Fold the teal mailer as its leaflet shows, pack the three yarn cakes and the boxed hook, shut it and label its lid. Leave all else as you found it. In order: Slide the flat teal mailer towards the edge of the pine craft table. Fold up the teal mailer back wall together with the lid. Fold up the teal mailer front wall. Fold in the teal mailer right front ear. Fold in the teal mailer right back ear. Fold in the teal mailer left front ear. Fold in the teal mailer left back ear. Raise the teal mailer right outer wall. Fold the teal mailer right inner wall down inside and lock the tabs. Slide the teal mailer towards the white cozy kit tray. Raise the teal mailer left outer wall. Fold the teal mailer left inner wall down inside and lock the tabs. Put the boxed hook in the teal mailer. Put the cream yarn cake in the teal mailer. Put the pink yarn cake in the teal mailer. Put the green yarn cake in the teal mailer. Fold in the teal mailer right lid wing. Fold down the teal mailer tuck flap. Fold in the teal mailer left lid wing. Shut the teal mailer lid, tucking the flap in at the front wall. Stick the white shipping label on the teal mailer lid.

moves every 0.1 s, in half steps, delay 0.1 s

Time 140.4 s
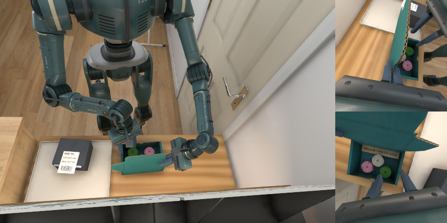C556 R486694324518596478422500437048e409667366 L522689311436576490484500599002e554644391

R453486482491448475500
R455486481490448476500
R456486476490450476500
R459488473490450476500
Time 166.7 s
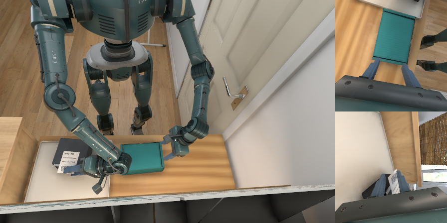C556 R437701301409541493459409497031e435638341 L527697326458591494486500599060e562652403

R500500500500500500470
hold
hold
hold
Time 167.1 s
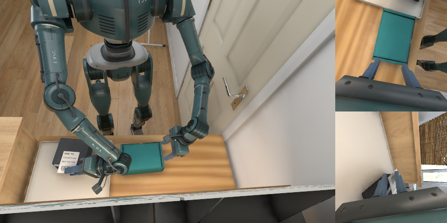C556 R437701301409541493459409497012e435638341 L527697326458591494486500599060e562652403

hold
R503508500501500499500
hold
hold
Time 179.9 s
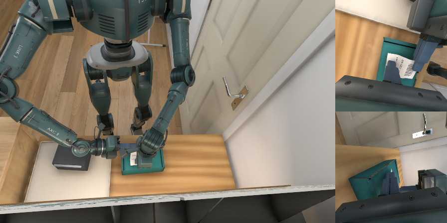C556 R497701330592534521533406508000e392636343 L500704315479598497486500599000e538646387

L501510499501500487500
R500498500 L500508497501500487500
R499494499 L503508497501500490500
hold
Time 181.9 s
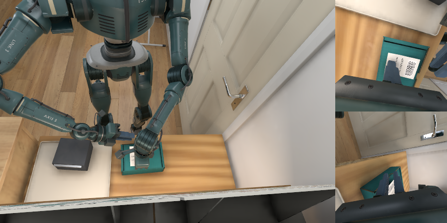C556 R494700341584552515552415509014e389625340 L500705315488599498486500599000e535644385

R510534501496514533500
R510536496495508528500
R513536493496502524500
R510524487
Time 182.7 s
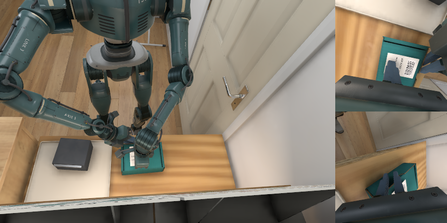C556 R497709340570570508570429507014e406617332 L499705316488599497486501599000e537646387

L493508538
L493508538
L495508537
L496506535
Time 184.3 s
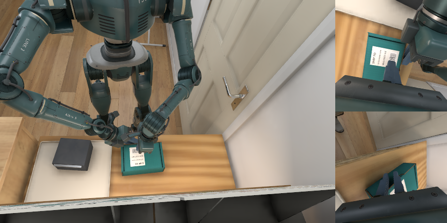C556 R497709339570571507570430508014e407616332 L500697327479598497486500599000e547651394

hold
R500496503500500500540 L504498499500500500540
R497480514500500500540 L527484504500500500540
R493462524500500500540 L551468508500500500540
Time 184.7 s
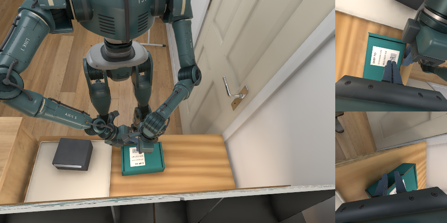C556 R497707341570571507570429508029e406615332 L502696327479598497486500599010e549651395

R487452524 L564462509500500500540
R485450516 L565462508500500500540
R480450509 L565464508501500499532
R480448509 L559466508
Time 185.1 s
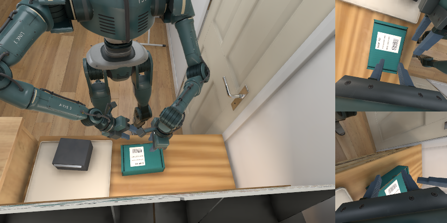C556 R494698344570571507570429508059e404608332 L514688329479598496486501599042e556649397

R480446509 L537478505
R482450507 L513494501
R489470503
R496492501
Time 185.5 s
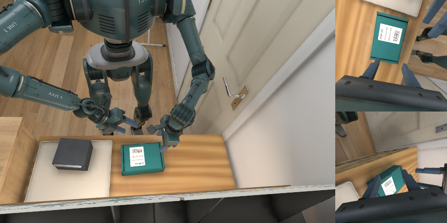C556 R490687346570571507570429508060e399595333 L521685330480598497486500599060e561647399

L500500500
hold
hold
hold
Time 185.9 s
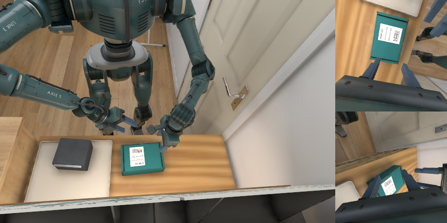C556 R490687346570571508570429508060e399595333 L521685330480598497486500599060e561647399

hold
hold
hold
hold
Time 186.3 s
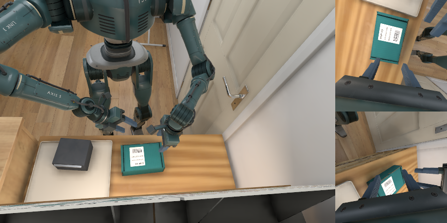C556 R490687346570571508570429508060e399595333 L521685330480598497486500599060e561647399

done
